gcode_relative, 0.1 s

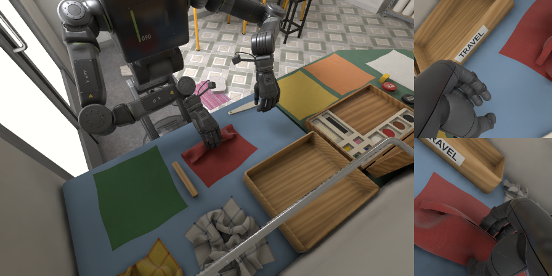R 457 16 27, 27 1 -96, 96 5 27, 37, tips 15 20 124, 21 72 125, 4 72 125, -13 73 122, -28 77 109. L 452 232 92, -9 2 -100, -96 25 9, 18, tips 15 -30 124, 21 -63 125, 4 -63 125, -12 -63 122, -28 -66 109. Base. Camera 824 -219 663, -50 28 -82, 52 85 -2

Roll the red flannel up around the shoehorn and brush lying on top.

T1 G91 G1 X-0.1 Y0.1 Z-0.4 A0.2 B-0.1 C0.0 S30.0
T1 M100 (thumb) 0.0 1.3 0.0
T1 M100 (index) 0.0 -1.4 0.0
T1 M100 (middle) 0.0 -1.5 0.0
T1 M100 (ring) 0.0 -1.5 0.0
T1 M100 (little) 0.0 -1.2 0.0
T2 G91 G1 X0.0 Y0.0 Z0.0 A0.0 B0.0 C0.0 S18.2
